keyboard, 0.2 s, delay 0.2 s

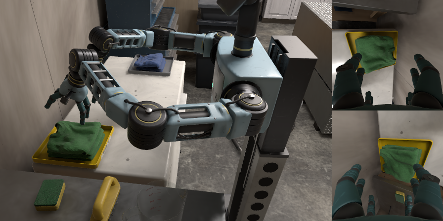R -320 539 871, -46 88 -12, 89 44 -14, 110, tips 19 -64 132, 19 62 132, -19 62 132, -19 -62 132. L -333 543 748, -42 90 9, -89 -43 13, 110, tips 18 64 131, 19 -63 132, -19 -63 132, -19 62 132. Base. Camera 764, 1 59 81, 100 -1 0

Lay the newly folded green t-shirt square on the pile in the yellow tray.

R> d22 w16 l2 z2 L> d21 r1 w9 l1
